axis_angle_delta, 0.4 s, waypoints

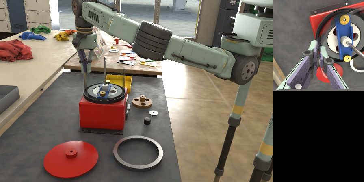R 792 -102 229, -2 0 -100, -97 24 2, 3. Base. Camera 568 794 554, 1 -91 -42, -100 -4 6

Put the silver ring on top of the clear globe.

position: 0.0 0.1 3.6; rotation: 0.05 0.87 0.50 0.1; gripper: 2.6
